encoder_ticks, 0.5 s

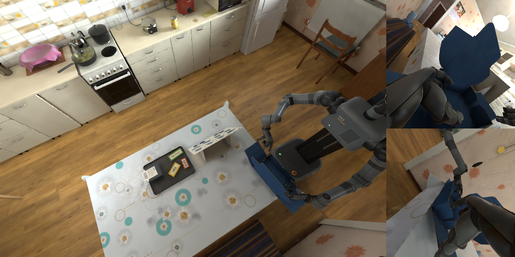R joints 9 44 -8 117 81 -67 -77, 544 -191 101, 50 17 -85, -10 98 15, 73, tips 17 -13 122, 29 110 122, 6 44 75, -13 40 66. L joints 0 22 -1 101 92 -49 22, 562 140 78, 3 -99 -11, -99 -4 10, 45, tips 17 -5 123, 27 -90 125, 6 -43 75, -13 -40 67. Torso joints 595. Base. Camera 1182 35 1403, -13 -43 -89, -90 42 -7
2147,2549,1958,3374,2968,1281,1176,73,17,-13,122,29,110,122,6,44,75,-13,40,66,2049,2296,2035,3197,3089,1486,2298,45,17,-5,123,27,-90,125,6,-43,75,-13,-40,67,595,0,0,2048

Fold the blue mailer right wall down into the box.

2276,2536,1870,3353,2943,1210,1337,71,17,-13,122,29,106,123,6,44,75,-13,40,67,2051,2292,2037,3178,3098,1480,2283,49,9,-3,122,28,-93,125,6,-43,74,-13,-40,67,594,0,0,2048
